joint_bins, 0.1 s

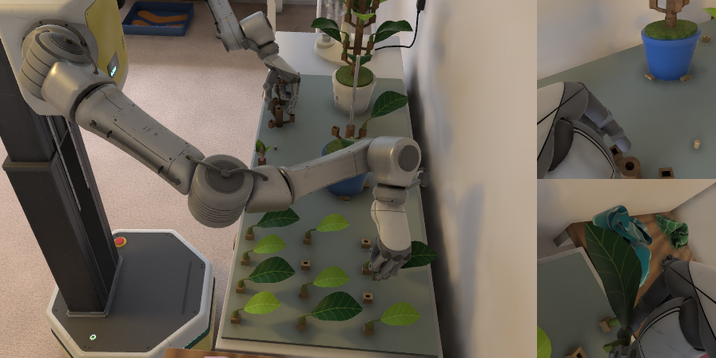R joints 57 43 -58 69 42 -111 102, 702 -425 111, -30 -6 -95, 21 -98 -1, 0, tips 17 39 134, 17 62 135, 7 47 72, -11 45 63. L joints 34 70 -70 127 33 -30 73, 505 177 72, -16 -44 -89, -94 34 0, 23, tips 14 -24 134, 16 -78 136, 7 -47 80, -11 -43 71. Torso joints 762. Base. Camera 509 -1104 998, -2 73 -68, 100 2 -1

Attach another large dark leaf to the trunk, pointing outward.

129 138 127 153 127 135 110 0 128 128 128 128 128 128 128 128 128 128 128 128 128 128 128 128 128 128 128 56 128 128 128 128 128 128 128 128 128 128 128 128 128 128 128 128
